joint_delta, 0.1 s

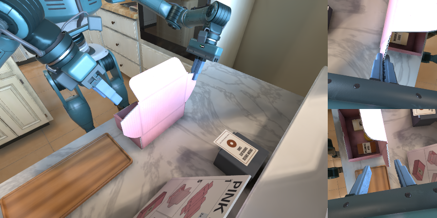R joints 53 31 -33 98 69 -99 -48, 517 -136 264, 18 43 -89, 98 1 20, 50. L joints 55 33 -41 78 75 -96 -59, 544 186 185, 0 -41 -91, -100 0 1, 2. Torso joints 464. Base. Camera 822 -264 511, -50 52 -69, 72 70 1

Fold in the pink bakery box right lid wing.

R528465479360525475458500 L500500501500502500499502 B500500500
